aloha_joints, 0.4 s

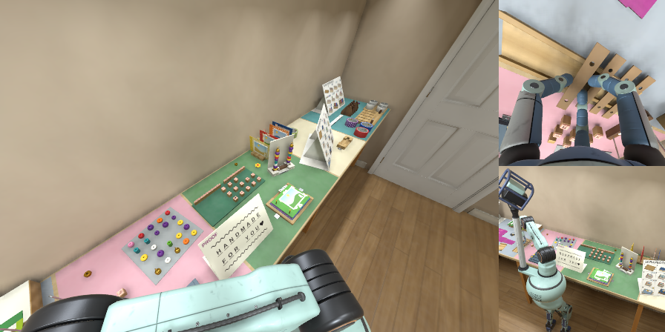R joints -59 63 58 -6 56 63, 322 575 34, 0 0 -100, 100 0 0, 24, tips 0 -24 147, 17 10 146, -14 9 146. Torso joints 302. Base. Camera 28 150 741, 51 -54 -67, -73 -69 0
[-1.035, 1.100, 1.011, -0.107, 0.975, 1.092, 0.17, 0.000, -0.024, 0.147, 0.017, 0.010, 0.146, -0.014, 0.009, 0.146, 0.302, 0.000, 0.000, 0.000]

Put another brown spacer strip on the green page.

[-0.945, 0.940, 1.169, -0.083, 1.051, 1.061, 0.15, 0.000, -0.022, 0.145, 0.016, 0.008, 0.145, -0.013, 0.007, 0.145, 0.302, 0.000, 0.000, 0.000]
